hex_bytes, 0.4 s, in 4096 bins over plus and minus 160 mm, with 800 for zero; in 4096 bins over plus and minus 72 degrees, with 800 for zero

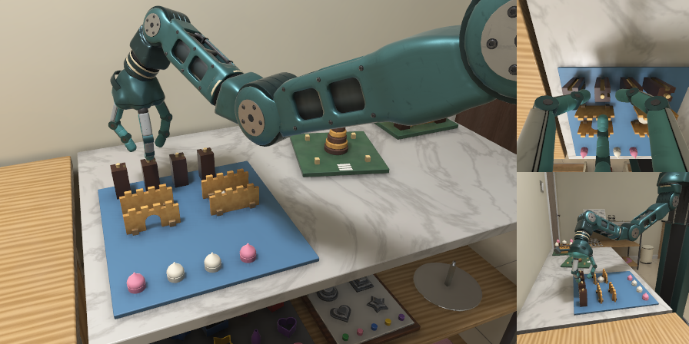R -225 403 764, 0 100 0, 99 0 -15, 45, tips 0 -31 152, 27 15 152, -26 15 153. Base. Camera 514, 0 52 85, 100 0 0

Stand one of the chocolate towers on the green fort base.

8037FE866805805800B24800800800800800800800800800800800800
